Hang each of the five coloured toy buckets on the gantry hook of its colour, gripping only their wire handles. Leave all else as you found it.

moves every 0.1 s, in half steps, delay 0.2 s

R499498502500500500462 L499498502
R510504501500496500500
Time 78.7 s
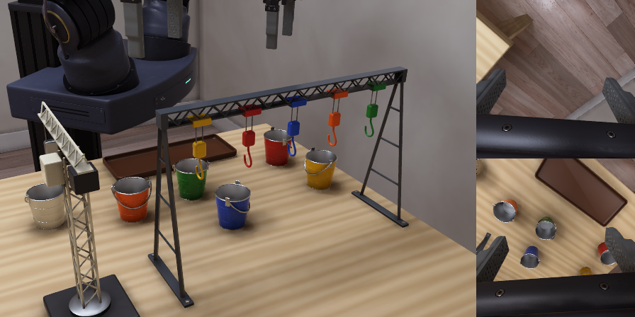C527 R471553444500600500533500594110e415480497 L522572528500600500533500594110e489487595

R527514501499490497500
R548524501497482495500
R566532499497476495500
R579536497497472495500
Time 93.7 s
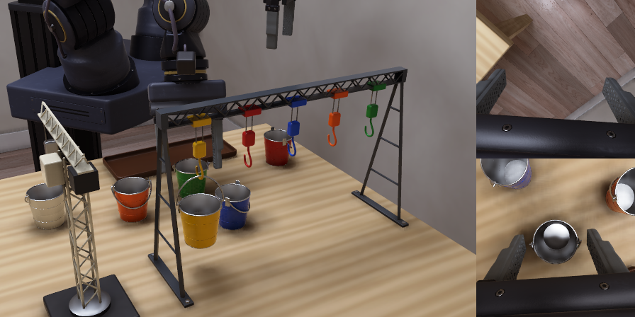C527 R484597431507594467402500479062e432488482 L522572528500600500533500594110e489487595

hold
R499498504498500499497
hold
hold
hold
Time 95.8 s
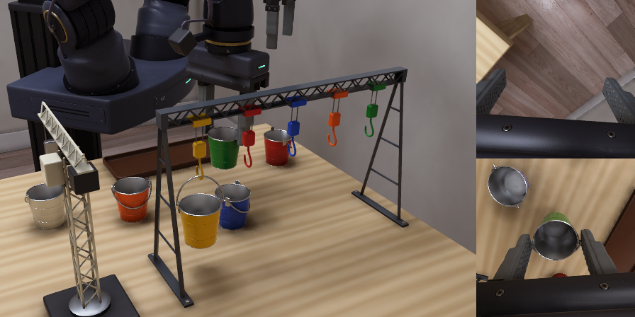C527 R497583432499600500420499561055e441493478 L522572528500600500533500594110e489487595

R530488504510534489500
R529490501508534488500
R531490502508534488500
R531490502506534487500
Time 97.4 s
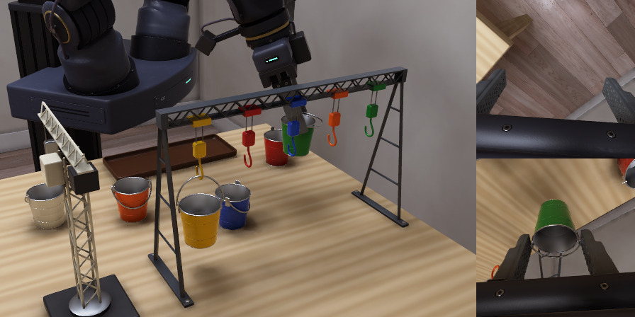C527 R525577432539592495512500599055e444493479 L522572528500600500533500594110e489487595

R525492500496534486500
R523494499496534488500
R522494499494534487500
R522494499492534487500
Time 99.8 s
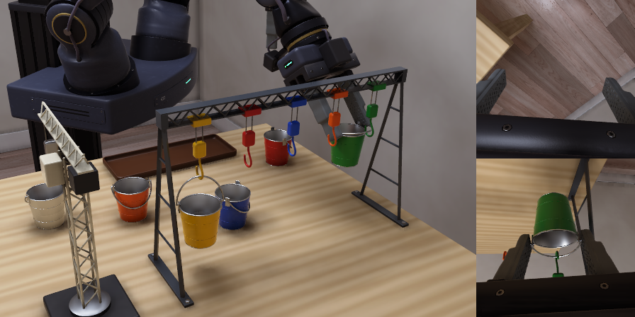C527 R541578424543577452574501567055e464493497 L522572528500600500533500594110e489487595

R508518488
R508514488
R509510486
R509506486
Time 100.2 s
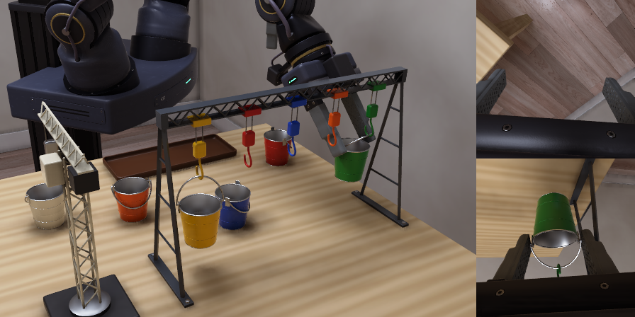C527 R543582421543577452574501567055e467496494 L522572528500600500533500594110e489487595

R508502488
R504500493
hold
hold
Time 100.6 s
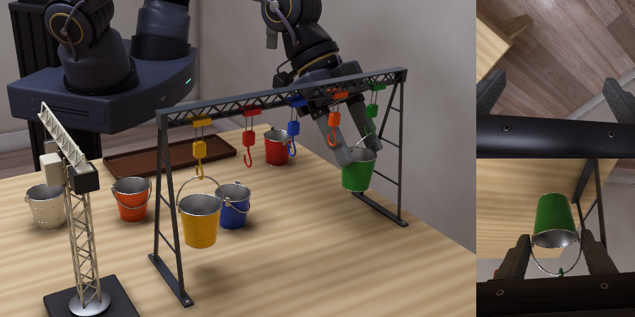C527 R545584418543577452574501567055e469499492 L522572528500600500533500594110e489487595

hold
hold
R499498504500500500504
hold
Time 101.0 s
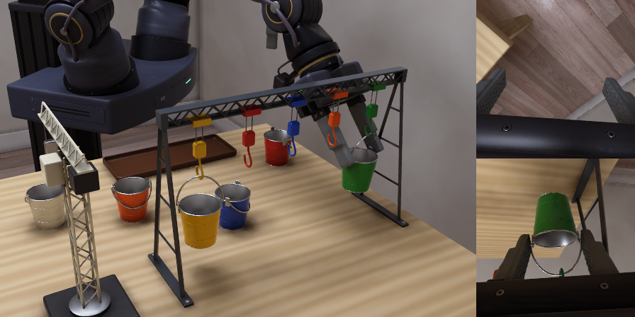C527 R545584418543577452574501567055e469499491 L522572528500600500533500594110e489487595

hold
hold
hold
hold
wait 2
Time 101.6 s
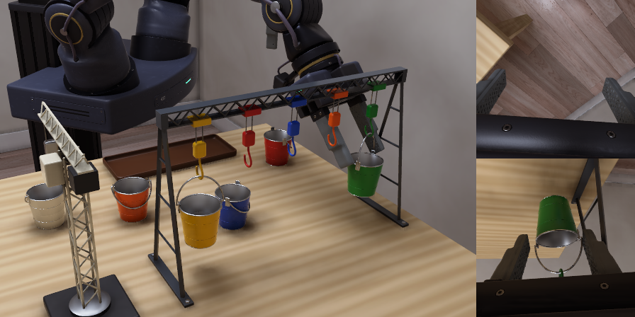C527 R545584418543577452574501567059e469499491 L522572528500600500533500594110e489487595

hold
hold
R490494511
R480492523
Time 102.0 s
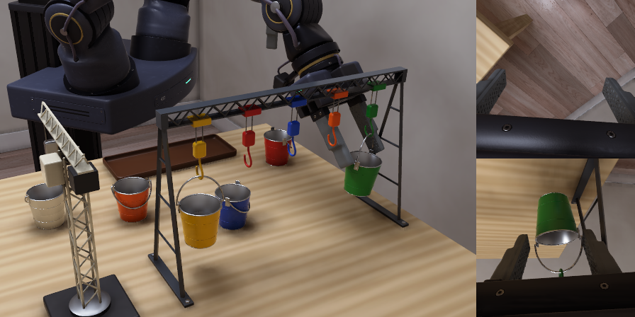C527 R545584418543577452574501567059e469499491 L522572528500600500533500594110e489487595

R467486535
R463482542500498500512
R468486540507486504500
R478494533511476510500
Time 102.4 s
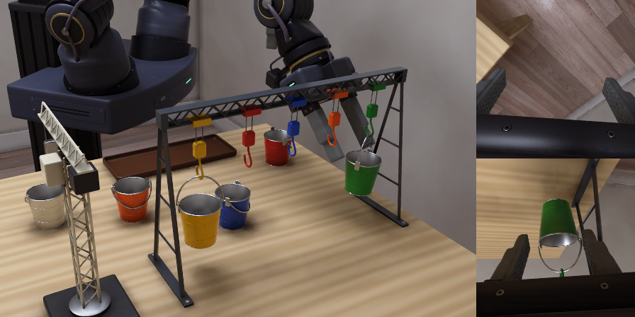C527 R541583422543577452574501567059e466495494 L522572528500600500533500594110e489487595

R482496528512470515500
R483496532512468515500
R482496534510468514500
R481496538509468516500
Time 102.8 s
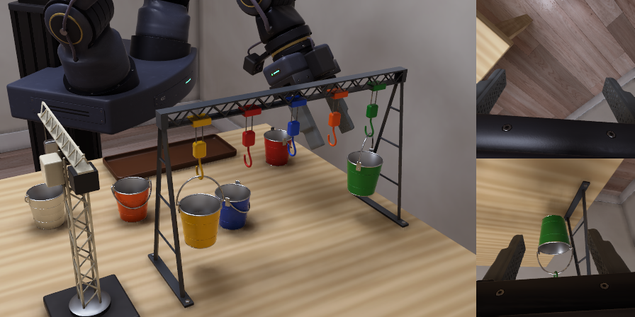C527 R535581429544582464563501578071e456491490 L522572528500600500533500594110e489487595

R480496542509468518500
R479498544509468518500
R479500544507468517500
R480500542507468517500
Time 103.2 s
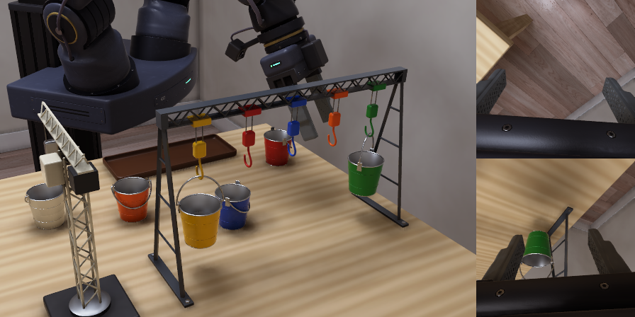C527 R532581436542588478545501589071e449491486 L522572528500600500533500594110e489487595

R477500543504468518500
R479502544504470518500
R479504544502468520500
R480506542502468520500
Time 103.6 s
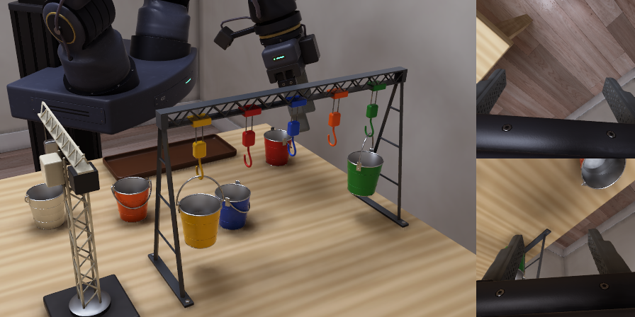C527 R527581446532595493519501598071e447490485 L522572528500600500533500594110e489487595

R480506540500470519500
R483508537500468519500
R484510535498468518500
R484510528496470518500
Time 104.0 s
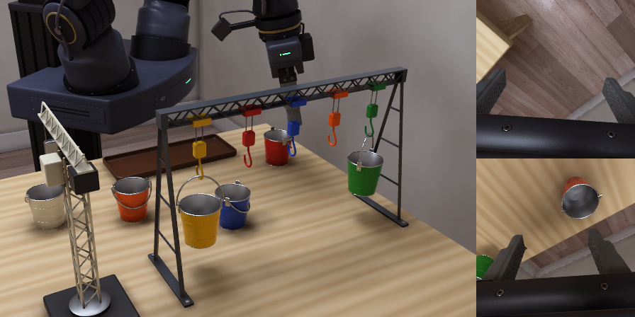C527 R523583454519598500496501600071e448491485 L522572528500600500533500594110e489487595

R485512527496470518500
R489514521496472518500
R494508513496482511500
hold
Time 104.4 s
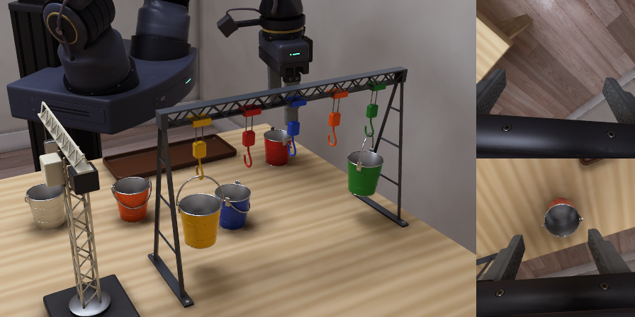C527 R520585461505600501472500596071e451491486 L522572528500600500533500594110e489487595

hold
hold
R499514504
R499530504
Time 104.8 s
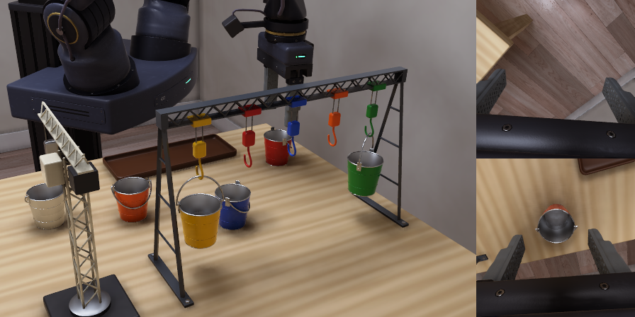C527 R519587462500600500464500593071e453492487 L522572528500600500533500594110e489487595

R499538504
R499534502
R499526502
R499518502
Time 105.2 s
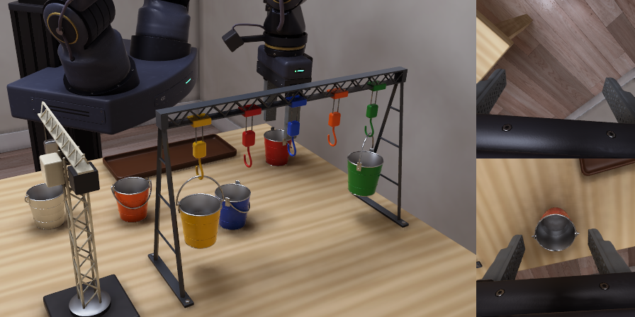C527 R519593462500600500465500593071e455494486 L522572528500600500533500594110e489487595

hold
hold
R497498501501500498482
hold
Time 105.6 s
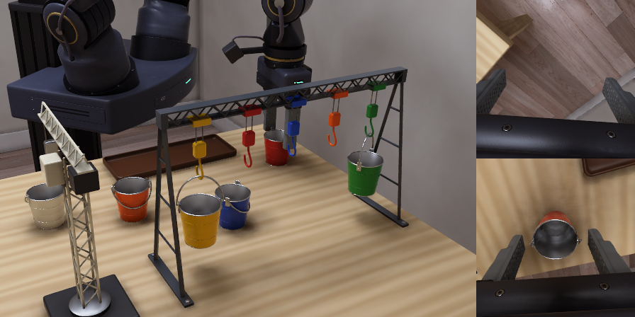C527 R519597462500600500465500594071e457495485 L522572528500600500533500594110e489487595

R499498502500500500500
hold
hold
hold
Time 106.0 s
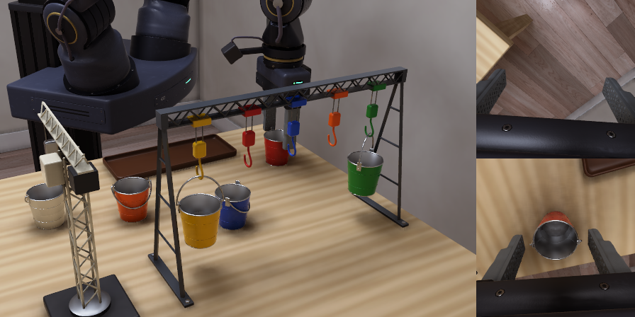C527 R519597462500600500465500594066e457495485 L522572528500600500533500594110e489487595

hold
hold
R497482497503512492500
R494466492505524485500
R491458484504530482500
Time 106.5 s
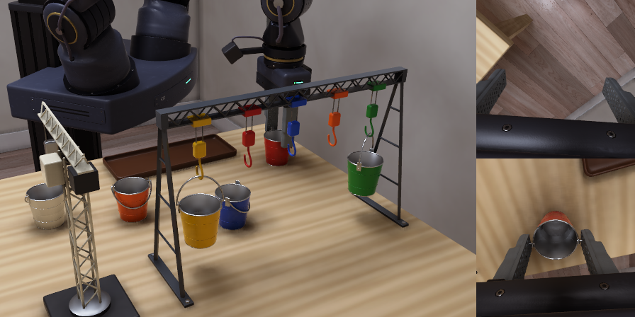C527 R519597462501600500465500594055e457495485 L522572528500600500533500594110e489487595

R490462480504530482500
R489466475503530480500
R487468470501530479500
R484470465501532479500
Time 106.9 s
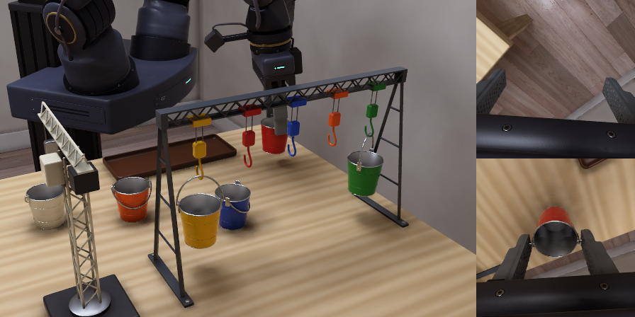C527 R517589458514599502487500599055e448491485 L522572528500600500533500594110e489487595

R483472463500532481500
R483476463498530480500
R482478458496530480500
R479480455496530482500
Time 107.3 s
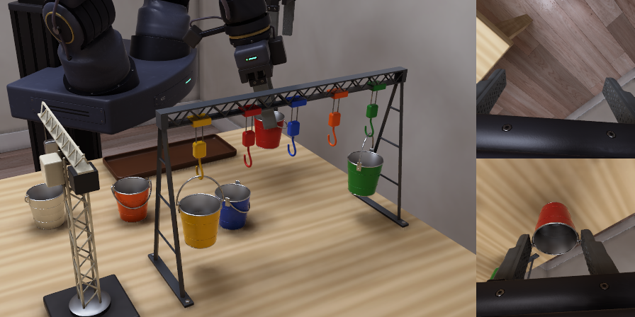C527 R514583450529596497511500599055e439487486 L522572528500600500533500594110e489487595

R480482453494532481500
R480484453492530480500
R479484451492530480500
R479486451491530482500
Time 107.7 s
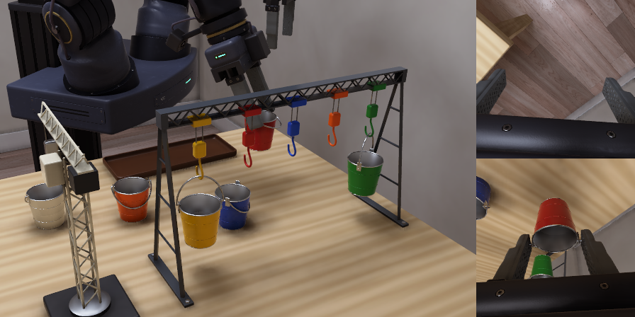C527 R510579439541590485534500594055e433485487 L522572528500600500533500594110e489487595

R479488451491530482500
R479490451489532484500
R479490451487532483500
R482488454486530485500
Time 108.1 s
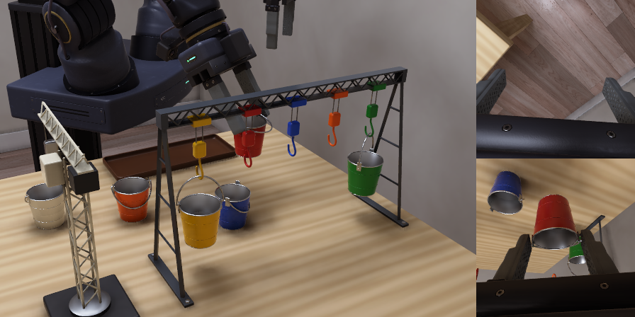C527 R506577428548582469554500584055e429484488 L522572528500600500533500594110e489487595

R480490453486532485500
R483492456485532487500
R484494459485532487500
R485492463483530488500
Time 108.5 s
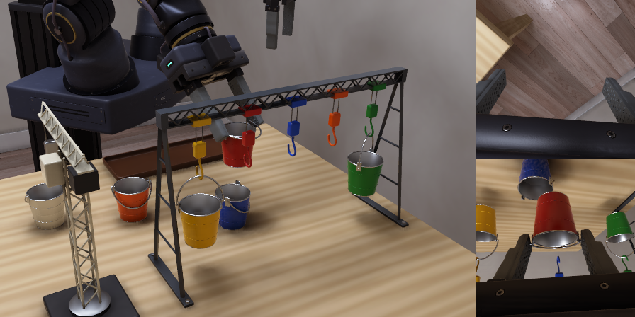C527 R502575417547573450573500568055e431483491 L522572528500600500533500594110e489487595

R485490463482532490500
R489490469482532490500
R490490473482530492500
R492490485487518496500
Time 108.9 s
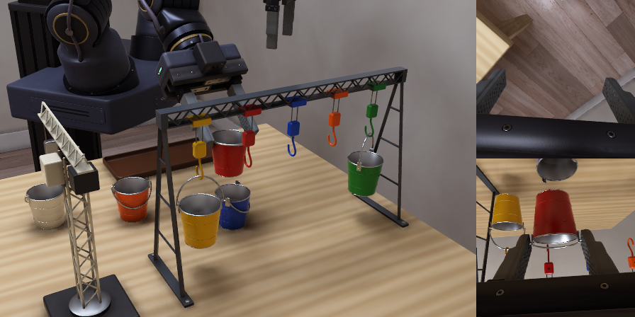C527 R499574409539562432587500550055e446484498 L522572528500600500533500594110e489487595

hold
hold
R499500502
hold
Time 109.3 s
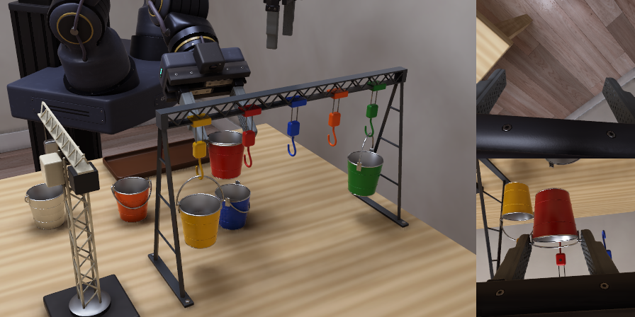C527 R498573406533556424592500540055e459487505 L522572528500600500533500594110e489487595

hold
hold
hold
R503496492
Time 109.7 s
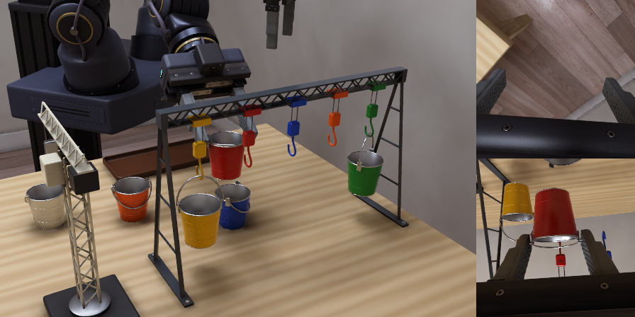C527 R498573406533556424592500540055e459487505 L522572528500600500533500594110e489487595

R508496482
R509498480
R508500484
R506502489
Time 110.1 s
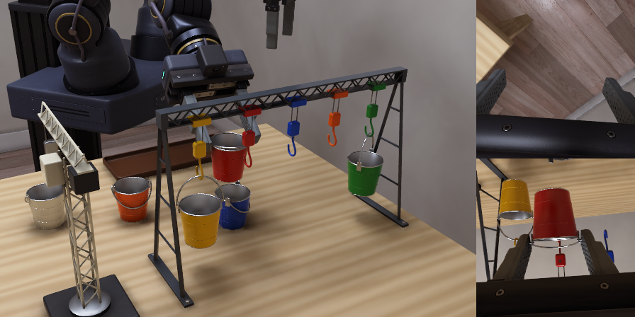C527 R499573403533556424592500540055e460488503 L522572528500600500533500594110e489487595

R503506497
R501512498
R501518498
R503522497
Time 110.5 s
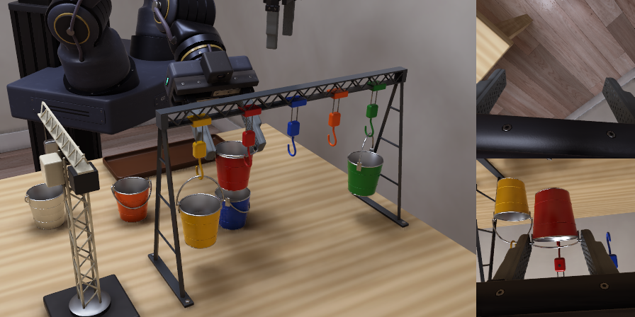C527 R501574400533556424592500540055e461489501 L522572528500600500533500594110e489487595

R504522495
R504520493500500500497
R506518489
R506514487
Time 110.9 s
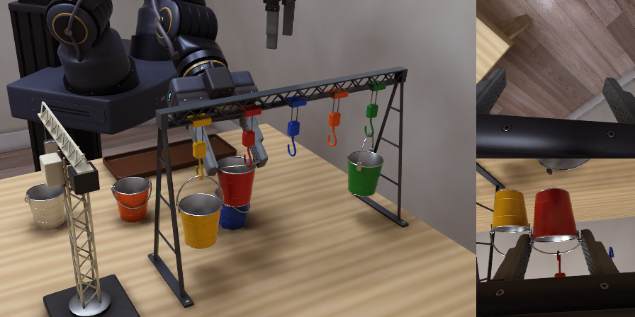C527 R502580399533556424592500540056e463492498 L522572528500600500533500594110e489487595

R506510487
R506506487
R508504488
R504500493
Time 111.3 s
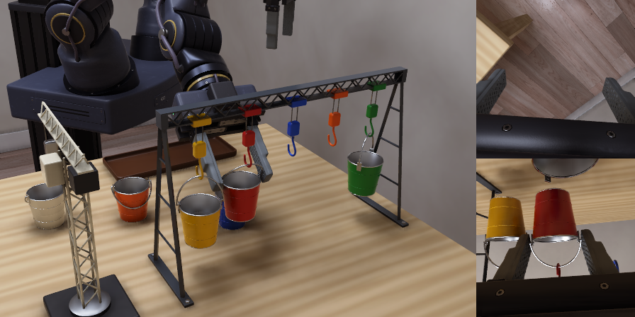C527 R503583396533556424592500540055e466495495 L522572528500600500533500594110e489487595

hold
hold
hold
hold
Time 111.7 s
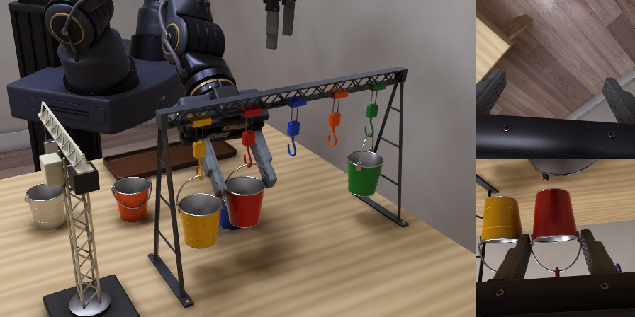C527 R504583394533556424592500540055e467496493 L522572528500600500533500594110e489487595

R499498502500500500504
hold
hold
hold
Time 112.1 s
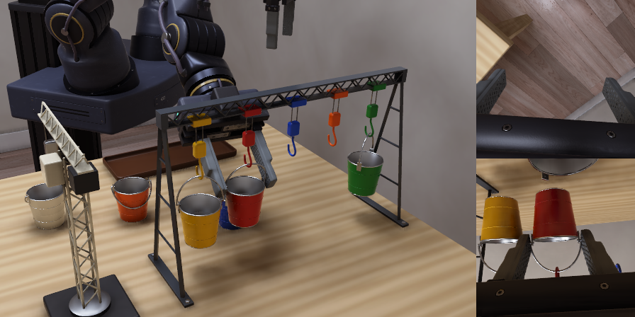C527 R504583394533556424592500540057e466496493 L522572528500600500533500594110e489487595

hold
hold
hold
hold
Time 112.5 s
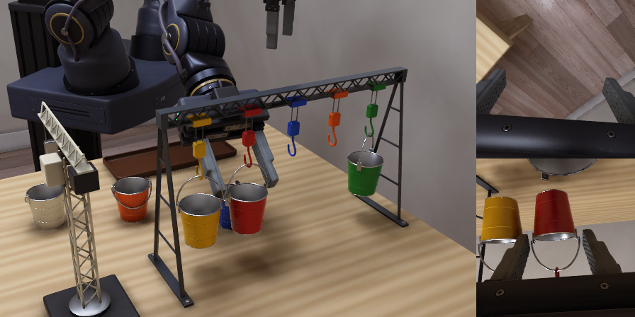C527 R504584394533556424592500540059e467496493 L522572528500600500533500594110e489487595

R492494516
R485492531
R480486546
R476482553502500501512
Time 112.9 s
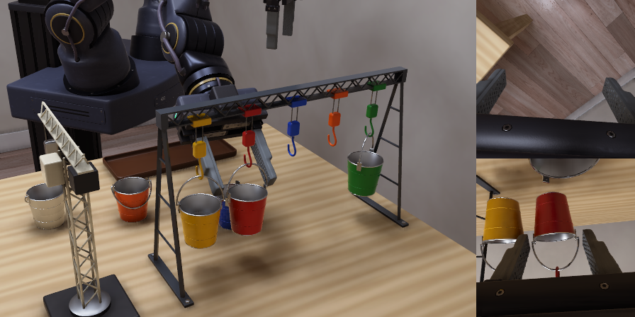C527 R503583396533556424592500540059e466496494 L522572528500600500533500594110e489487595

R470486545513502504500
R461494533526502511500
R450496530532502513500
R442496529533502513500
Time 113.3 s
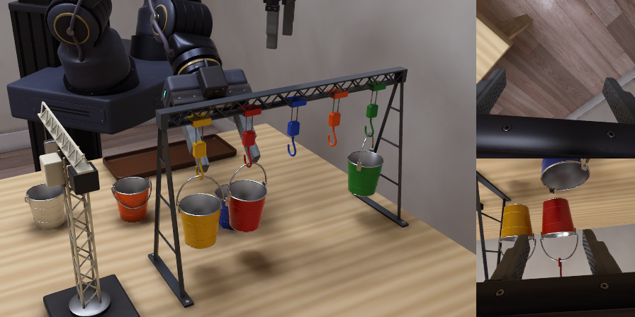C527 R498581406531562428592500539059e462490500 L522572528500600500533500594110e489487595

R435500529533500515500
R432502528533500515500
R430504525533502513500
R429506523535502514500
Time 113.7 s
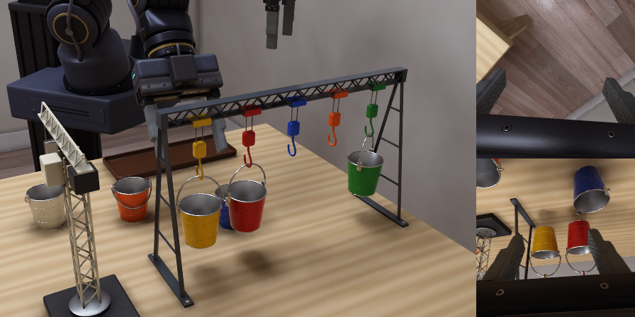C527 R485581412523581445592500539071e446484498 L522572528500600500533500594110e489487595

R434512520533502513500
R440516520533502513500
R453518516532502513500
R462520513528502511500
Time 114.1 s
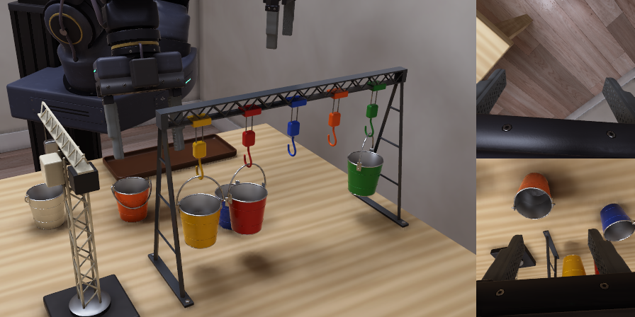C527 R470583416513594467593500538071e436483494 L522572528500600500533500594110e489487595

R480512508517500506500
R494502504
hold
hold
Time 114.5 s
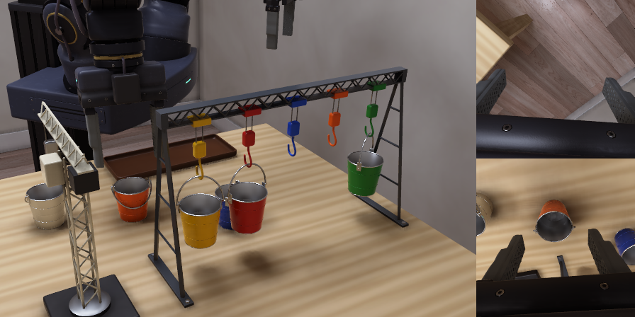C527 R464587418507598483593500537071e438485489 L522572528500600500533500594110e489487595

hold
hold
R499512496499500502500
R499528491
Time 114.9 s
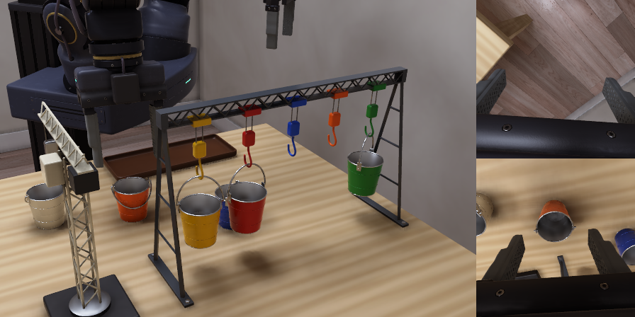C527 R464587418507598484593499537071e438485489 L522572528500600500533500594110e489487595

R501536492499500502500
R502534494
R501526498
R500518500
